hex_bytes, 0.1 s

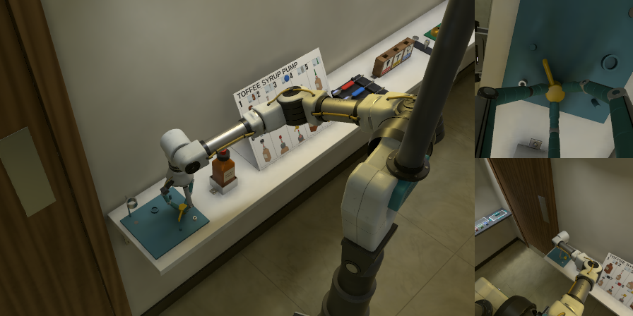R -165 1381 1072, 0 100 1, -52 -1 86, 22, tips 0 -15 198, 16 10 199, -15 10 199. Base. Camera 1410, 1 73 68, 100 -1 0

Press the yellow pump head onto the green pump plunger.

800800800800800800F48800800800800800800800800800800800800
